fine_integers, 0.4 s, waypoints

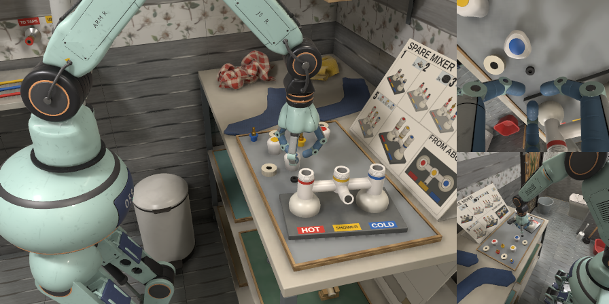R 491 16 85, 0 0 -100, 64 -77 0, 25, tips 0 -20 133, 18 10 132, -18 10 133. Base. Camera 366 -806 645, -4 84 -54, 100 1 -6
49092,1601,8496,29547,10660,-32,2490,0,-2042,13274,1794,994,13234,-1789,981,13259,0,0,0

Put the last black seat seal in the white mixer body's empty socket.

48742,2303,1512,29631,10505,-12,2506,0,-2051,13277,1836,954,13240,-1795,994,13252,3,1,-1
